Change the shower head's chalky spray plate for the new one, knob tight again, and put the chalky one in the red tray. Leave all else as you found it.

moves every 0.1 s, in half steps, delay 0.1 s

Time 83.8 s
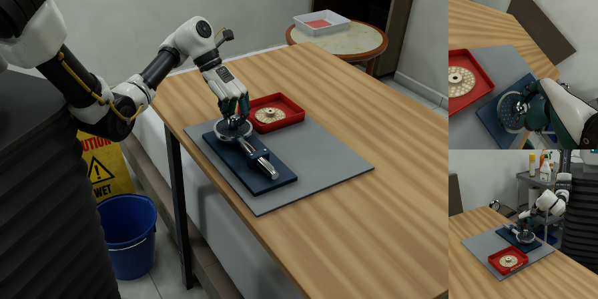C537 R506654488500600499580500439025t516526625i525567626m506567625r490542556l478541551e440621439

R499494498502374499500t499497500r500499503l501498503
R500496500502372499500i500502500r500498504l501498505
R500496500502372499500r500499506
R498494501502378499500i500499500l500500503
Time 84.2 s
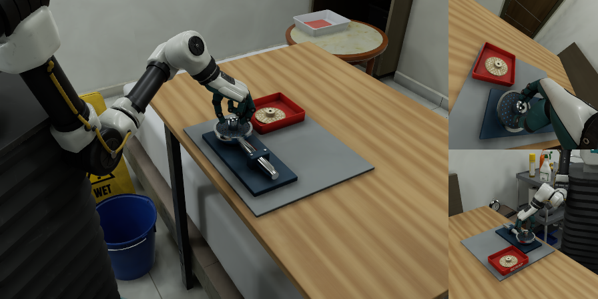C537 R506654487499600499600501508034t515522624i524572626m506571625r490541559l478540554e437628420

R498494501502384499500l500500503
R498496501502388499500r500500502
R498496501503388501500
R499494503503390501500r500500501
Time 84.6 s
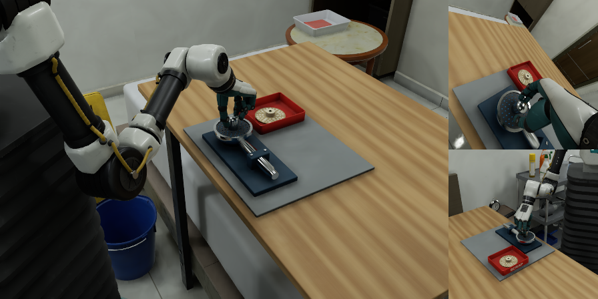C537 R506654487501600499553501585034t515522624i524571626m506572625r490540565l478539559e453627402

R499494503503388501500
R499494503501386502500
R499494503501386504500
R499492504501384504500t500504500i500495500m500496500
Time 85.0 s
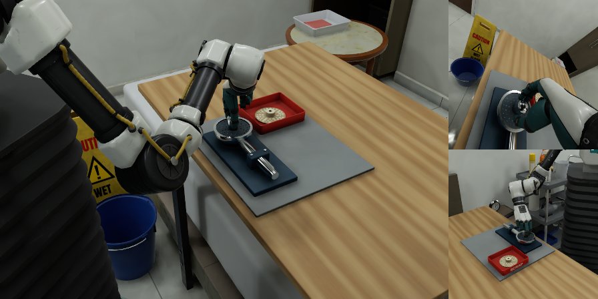C537 R506654487501600499478501597034t515522624i524571626m506572625r490540566l478539559e472618398

R501494502501382502500t500505500i500494500m500495500
R499494503501382502500t500505500i500493500m500495500
R496492501501412502500t500505500i500498500m500495500
R496492501501458502500t500502500m500500499
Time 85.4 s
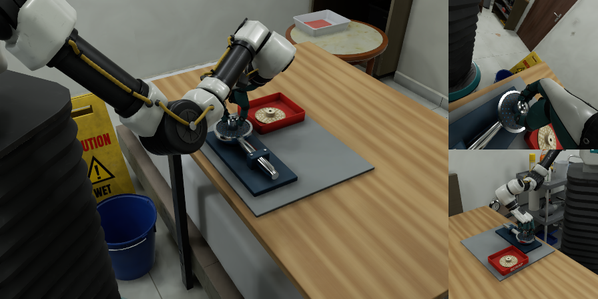C537 R507654487501600500419501559027t515526624i524567626m506568626r490540566l478539559e477612419

Rt500507498i499495498m500498499
Rt500513496i499492498m500496498r500500497l501501498
Rt500511497
R497496499500514500500t501513497i499492498m500494498r500500497l501501497
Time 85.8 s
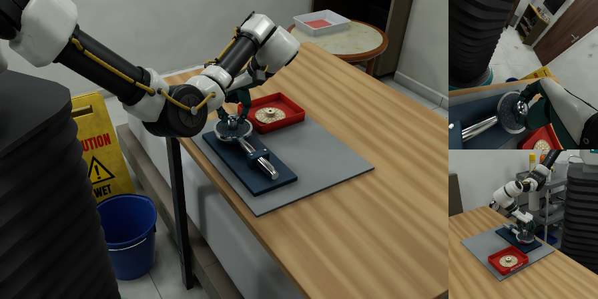C537 R506654488500600501406500533024t515527624i524566626m506566625r490540565l478539559e477610425

R497496499499556498500r500500497
R497496499499596498500l500500498
R497496497500614500500t501514496r500500497l500500498
R497496497501614502500t502516495i498491497m500493497r500500497l500500498
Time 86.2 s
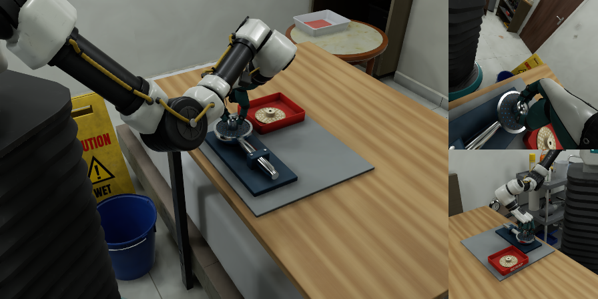C537 R506654488501600500423501564023t515527624i524565626m506566625r490540561l479540556e477613414

R497496499500612500500t503518494i498490497m500491497l500501498
R496496501499612498500r500501498l500501498
R496496501499610498500t503517495r500501498l500501498
R497496499501608497500m499491497l500501498
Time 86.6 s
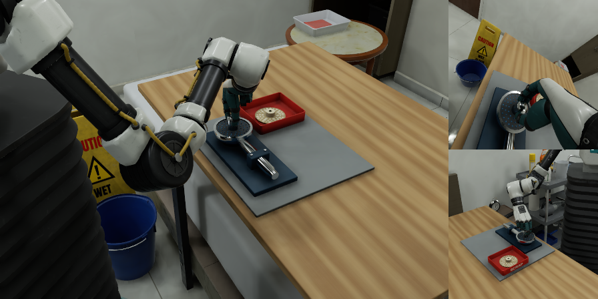C537 R506654487500600499491501600023t514528624i524566626m507566625r490540558l478541553e470619397

R497496499499608498500
R497498499499608498500r499501499
R498498501497610499500
R497498499497616499500
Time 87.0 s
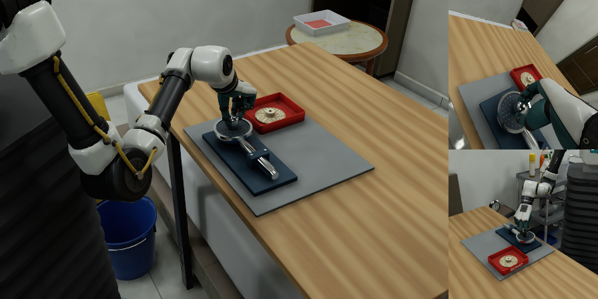C537 R506654487499600501562500579023t515528624i524566626m506566625r490541557l478542551e450628403

R497498499496624499500r500502499
R497498499496628499500
R496498501496630499500t502516495m500493497
R496498501498628501500t502517495
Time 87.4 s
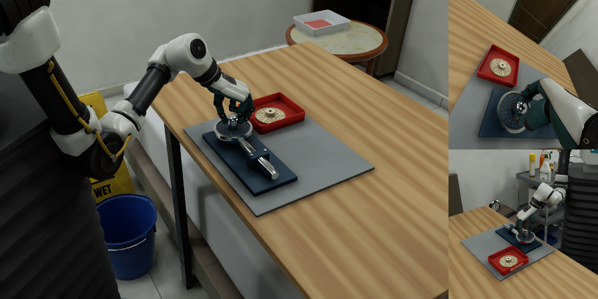C537 R506654487499600501598501517023t516528624i524566626m506565625r490542556l478542551e436628423

R497498499498624501500t501515496i499491498
R497496499497584499500t500506498i499496499m500497499
R497496499499530498500t500499500i500501500m500501500
R497496497500462500500t500498500i500503500m500503500
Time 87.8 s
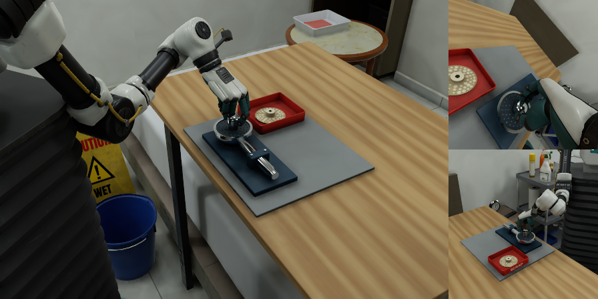C537 R506654488500600500578500437023t516528624i524565626m506565625r490543556l478542551e441620440

R495496497501410502500t501496500i500505500m500505500
R497496497500382500500i500504500
R497496499502374499500i500504500m500502500r500499501l500500501
R500496500502372499500t500499500i500502500r500498504l500498504
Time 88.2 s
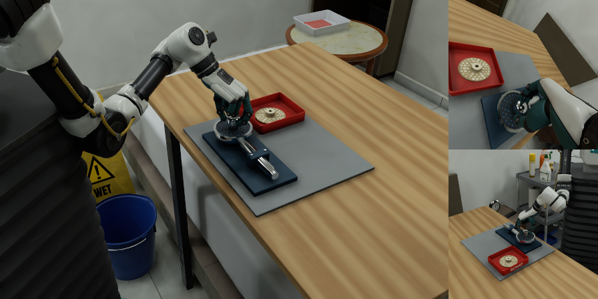C537 R506654487499600499597501475032t516523624i524570626m506570625r490543556l478542551e437626430

R500496500502374499500l500499503
R498496501502378499500m500501501r500499507l501498505
R498494501502386499500i500499500r500499505l500500503
R498494501503388501500t499500500r500500504l500500503
